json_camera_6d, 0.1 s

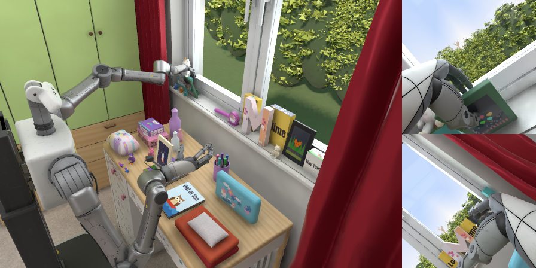R -23 48 1152, 33 -61 72, 92 5 -38, 104, tips 9 -10 133, 25 112 135, 7 113 135, -11 113 131. L -74 -347 1879, 41 58 71, -72 68 -14, 50, tips 14 -21 134, 25 -87 136, 6 -87 135, -11 -87 132. Camera 838, 3 -84 -54
{"right": {"position": [-0.023, 0.048, 1.152], "rotation": [-0.194, -0.788, -0.585, 0.924, 0.053, -0.378], "gripper": 0.104, "thumb": [0.009, -0.010, 0.133], "index": [0.025, 0.112, 0.135], "middle": [0.007, 0.113, 0.135], "ring": [-0.011, 0.113, 0.131]}, "left": {"position": [-0.074, -0.347, 1.879], "rotation": [0.566, 0.450, -0.691, -0.717, 0.683, -0.142], "gripper": 0.050, "thumb": [0.014, -0.021, 0.134], "index": [0.025, -0.087, 0.136], "middle": [0.006, -0.087, 0.135], "ring": [-0.011, -0.087, 0.132]}}

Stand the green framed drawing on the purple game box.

{"right": {"position": [-0.023, 0.048, 1.152], "rotation": [-0.195, -0.788, -0.584, 0.924, 0.052, -0.378], "gripper": 0.104, "thumb": [0.009, -0.010, 0.133], "index": [0.025, 0.112, 0.135], "middle": [0.007, 0.113, 0.135], "ring": [-0.011, 0.113, 0.131]}, "left": {"position": [-0.074, -0.348, 1.881], "rotation": [0.568, 0.451, -0.688, -0.716, 0.683, -0.143], "gripper": 0.043, "thumb": [0.013, -0.018, 0.134], "index": [0.025, -0.076, 0.136], "middle": [0.006, -0.076, 0.135], "ring": [-0.011, -0.077, 0.132]}}
